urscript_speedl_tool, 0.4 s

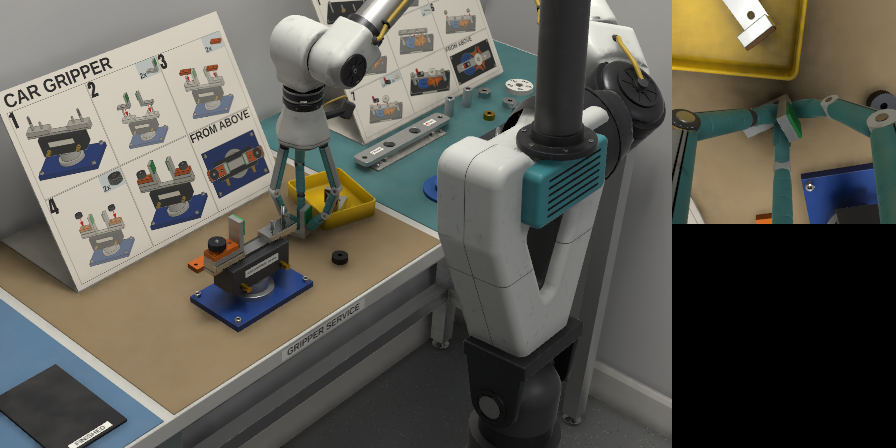R -29 948 1448, 0 100 0, 11 0 -99, 4, tips 0 -7 198, 11 6 199, -5 1 199. Camera 976, 1 55 84, 100 -2 0

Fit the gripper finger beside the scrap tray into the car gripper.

speedl(in_tool([0.000, -0.001, -0.047, 0.00, 0.00, 0.00]), a=5)
rq_move(255)
set_thumb([0.000, 0.000, 0.000])
set_index([0.000, 0.000, 0.000])
set_middle([0.002, -0.001, -0.001])
